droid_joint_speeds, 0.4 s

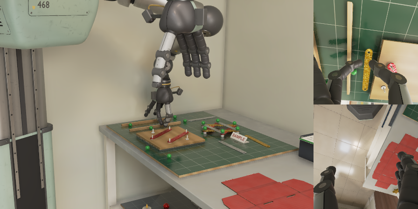R joints 120 11 -113 97 -69 27 85, 513 -21 357, 0 0 -100, 0 100 0, 126, tips 0 -75 145, 23 74 147, 0 74 147, -23 74 147. L joints 66 37 133 108 69 -27 -80, 59 564 41, 0 0 -100, 92 -38 0, 12, tips 0 16 145, 23 -103 129, 0 -14 146, -23 -102 129. Torso joints 880. Base. Camera 948 -688 487, -58 78 -24, 81 59 0

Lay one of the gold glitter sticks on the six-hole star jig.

[0.00, 0.00, 0.00, 0.00, 0.00, 0.00, 0.00, 0.00, 0.000, 0.000, 0.000, 0.000, 0.000, 0.000, 0.000, 0.000, 0.000, 0.000, 0.000, 0.000, -0.07, 0.00, 0.10, -0.09, -0.08, -0.03, 0.08, 0.98, 0.000, -0.013, 0.000, 0.000, 0.000, 0.000, 0.000, 0.010, 0.000, 0.000, 0.000, 0.000, 0.000, 0.000, 0.000, 0.000]
